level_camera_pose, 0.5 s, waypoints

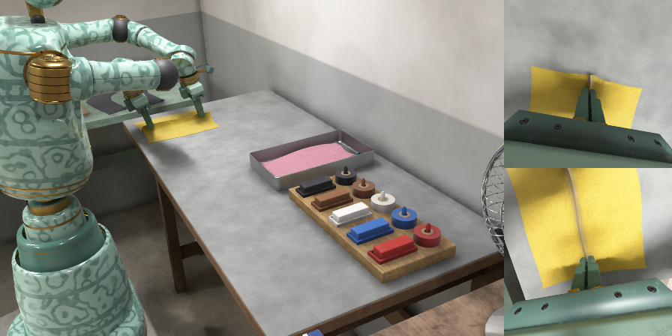R -403 663 1690, 24 97 11, 41 0 -91, 2. L -234 664 1766, 16 98 7, 40 0 -91, 2. Base. Camera 689, -3 45 89, 100 8 0
R399666673524597511541500409002 L441666692516598507540500409002 B500500500

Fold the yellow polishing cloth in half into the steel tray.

R400656672524597511541500409001 L442657691516598507540500409002
